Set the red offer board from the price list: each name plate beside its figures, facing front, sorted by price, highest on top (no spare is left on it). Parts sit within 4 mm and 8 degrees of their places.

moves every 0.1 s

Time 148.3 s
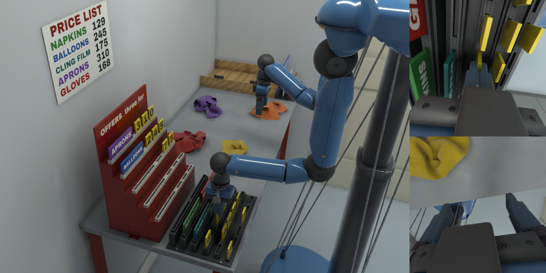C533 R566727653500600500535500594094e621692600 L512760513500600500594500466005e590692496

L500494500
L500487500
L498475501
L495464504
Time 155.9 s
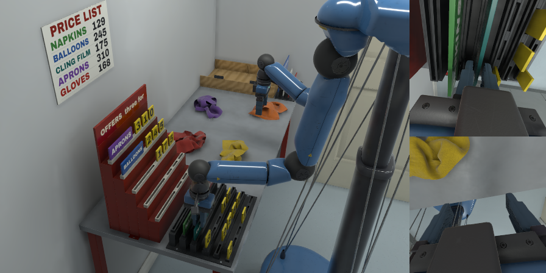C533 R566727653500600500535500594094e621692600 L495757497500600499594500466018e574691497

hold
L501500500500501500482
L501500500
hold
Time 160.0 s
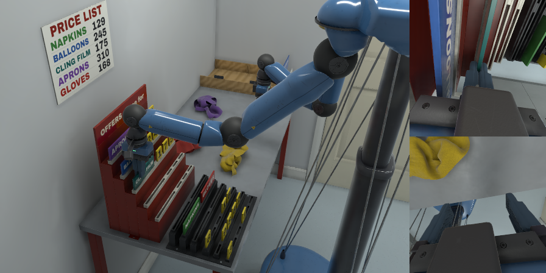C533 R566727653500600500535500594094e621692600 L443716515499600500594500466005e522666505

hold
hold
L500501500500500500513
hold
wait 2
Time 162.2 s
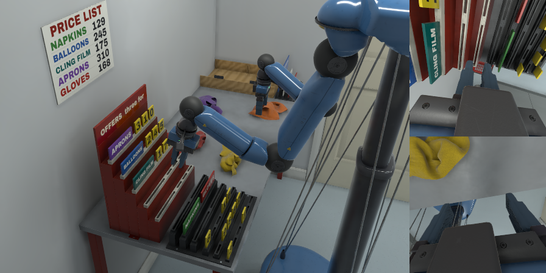C533 R566727653500600500535500594094e621692600 L478709519479598507592522467018e558687502

L542530504498500493500
L541531504497500492500
L540532504497500492500
L540534504497500491500
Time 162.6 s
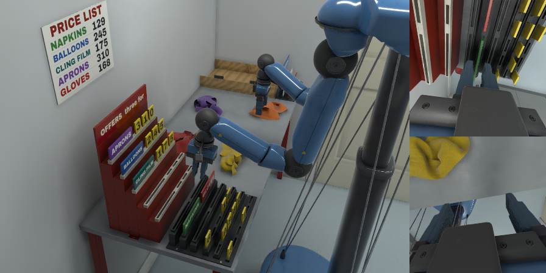C533 R566727653500600500535500594094e621692600 L494721520489599503593512466018e573691500

L539534504497500491500
L538534503498500493500
L537535503499500496500
L535536503499500498500
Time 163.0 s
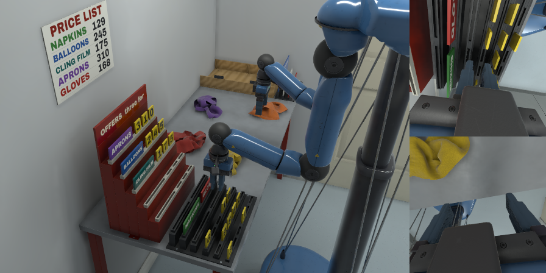C533 R566727653500600500535500594094e621692600 L511736522499600500594501466018e586692497

L534536503
L531534503
L527532502
L518526502
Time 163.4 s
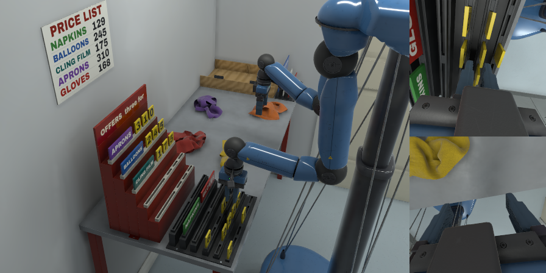C533 R566727653500600500535500594094e621692600 L525753523500600499594500466018e598691492

L510517501
L504508500
L501503500
hold
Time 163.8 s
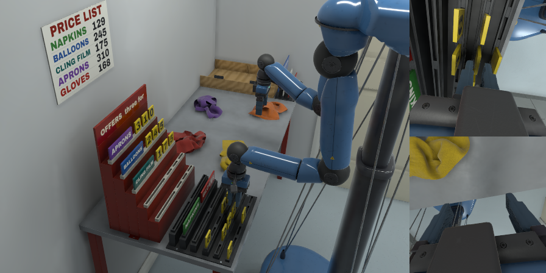C533 R566727653500600500535500594094e621692600 L527757523499600499594500466018e600691490

hold
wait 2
L500510500
L500519500501500499500
L500515500
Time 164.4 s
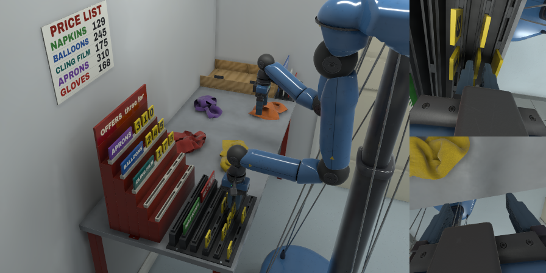C533 R566727653500600500535500594094e621692600 L527761523500600500594500466018e599691491

L499507500
hold
L501500500
L501499500500501501482
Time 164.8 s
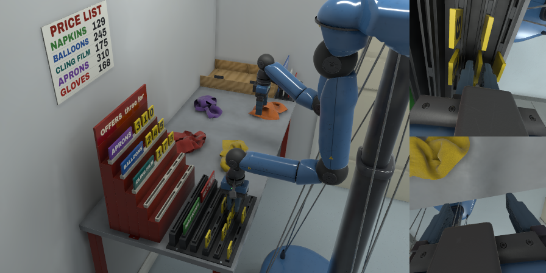C533 R566727653500600500535500594094e621692600 L527763523500600500594500466018e599691491

hold
L500500500500500500500
hold
hold
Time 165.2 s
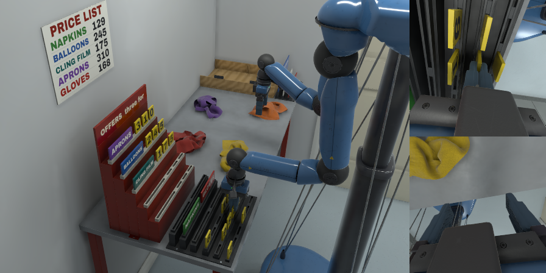C533 R566727653500600500535500594094e621692600 L527763523500600500594500466005e599691491

hold
L500499500
L500494500
L500485500
L498472502
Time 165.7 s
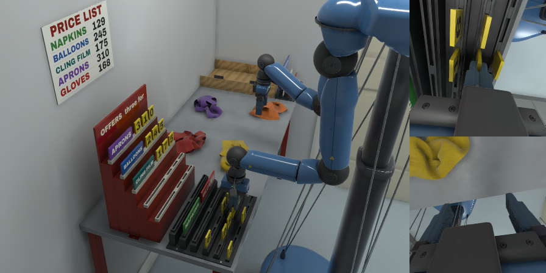C533 R566727653500600500535500594094e621692600 L527760524500600500594500466005e599691491

L495461505
L489456511
L483456516
L477459522
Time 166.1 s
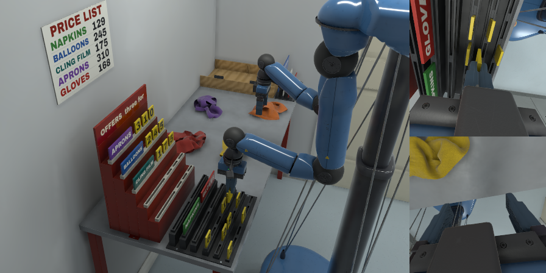C533 R566727653500600500535500594094e621692600 L522741528499600500594501466005e594692493

L472464526
L469469529501500502500
L467474531501500504500
L466478533501500504500
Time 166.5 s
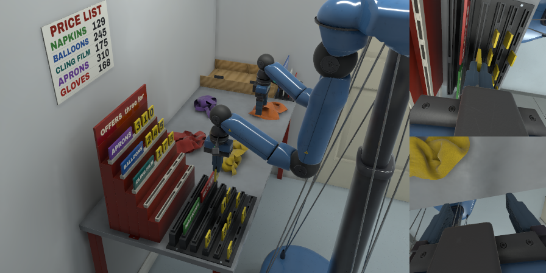C533 R566727653500600500535500594094e621692600 L509727540497600501594503466005e577692502

L464481534502500503500
L463485534501500501500
L463489534500500499500
L462492535499500497500
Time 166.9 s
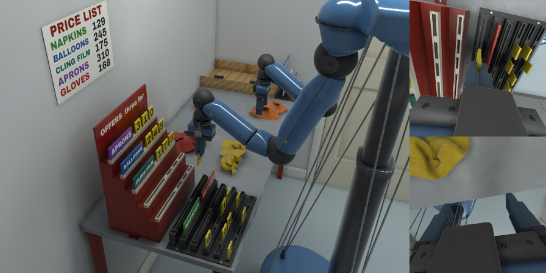C533 R566727653500600500535500594094e621692600 L495721554495600501594505466005e559686514

L463496534499500496500
L465502532499500497500
L470508528
L480511518
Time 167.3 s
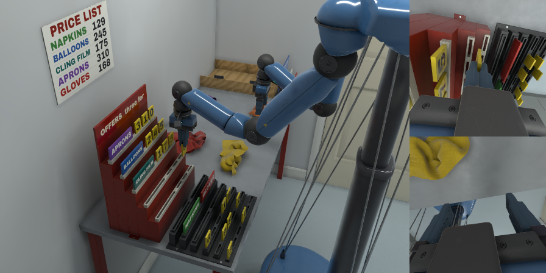C533 R566727653500600500535500594094e621692600 L479721568501600499594499466005e542675526

L491511508
L498508502
L500503500
hold
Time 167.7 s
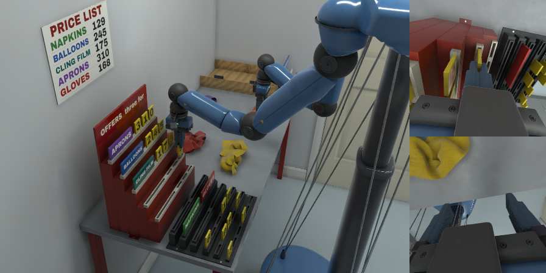C533 R566727653500600500535500594094e621692600 L475725572500600500594500466005e540674528

hold
hold
L501502500
L501504500
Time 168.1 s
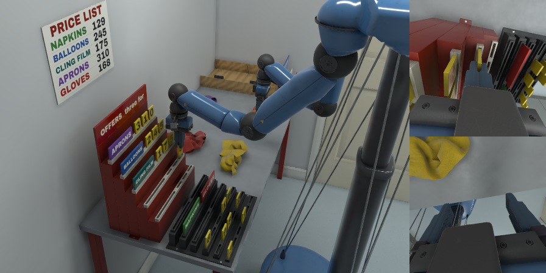C533 R566727653500600500535500594094e621692600 L475725572500600500594500466005e541674527

L501505499
L500505499
L500506500
L500506500
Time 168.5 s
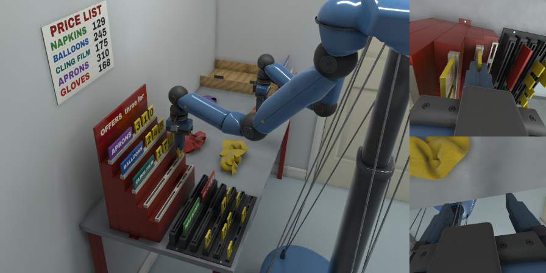C533 R566727653500600500535500594094e621692600 L475727572500600500594500466005e541674527

L500505500
L500504500
L500503500
hold
